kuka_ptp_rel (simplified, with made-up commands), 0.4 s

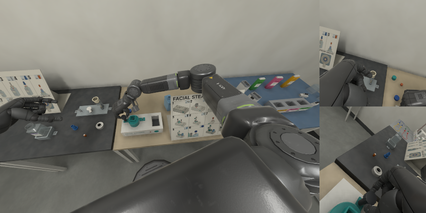R joints 74 22 -98 85 93 -39 -26, 444 49 129, -1 4 -100, 13 99 4, 11, tips 14 29 124, 15 65 125, 7 45 62, -10 43 56, -22 42 51. L joints 10 84 -5 133 71 -44 81, 405 238 369, 18 -69 -70, -97 -25 0, 54, tips 16 0 125, 15 -93 126, 6 -44 74, -10 -40 66, -22 -39 59. Torso joints 369. Base. Head -23 54. Camera 60 -26 691, 53 -23 -81, -39 -92 0

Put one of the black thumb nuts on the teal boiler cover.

R: PTP_REL {A1 -1.70, A2 1.41, A3 -0.19, A4 9.85, A5 -37.03, A6 -3.10, A7 51.75}
R: GRIP(0.0)
R: SET_thumb({thumb_x 0.3, thumb_y 1.1, thumb_z -0.1})
R: SET_index({index_x 0.1, index_y -1.1, index_z -0.5})
L: PTP_REL {A1 -0.25, A2 -0.05, A3 -0.04, A4 0.02, A5 -0.28, A6 0.15, A7 0.07}
L: GRIP(54.2)
SET_torso({t1 1.4})
